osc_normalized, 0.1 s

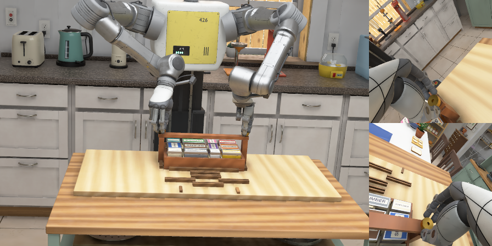R 536 -176 141, 0 0 -100, 86 -51 0, 21, tips 15 31 134, 26 67 135, 6 68 135, -11 47 61. L 571 118 141, 0 0 -100, 92 -39 0, 21, tips 15 -31 134, 25 -68 135, 6 -67 135, -11 -47 60. Base. Camera 2474 -485 715, -94 19 -27, 18 98 5

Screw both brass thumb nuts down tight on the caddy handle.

[0.000, 0.000, 0.000, 0.000, 0.000, 0.000, 0.51, -0.003, -0.017, 0.003, -0.001, 0.021, 0.000, 0.000, 0.017, 0.000, 0.000, 0.001, 0.010, 0.000, 0.000, 0.000, 0.000, 0.000, 0.000, 0.52, -0.003, 0.017, 0.000, 0.000, -0.017, 0.000, 0.000, -0.027, -0.002, 0.000, -0.001, 0.007, 0.000, 0.000, 0.000]
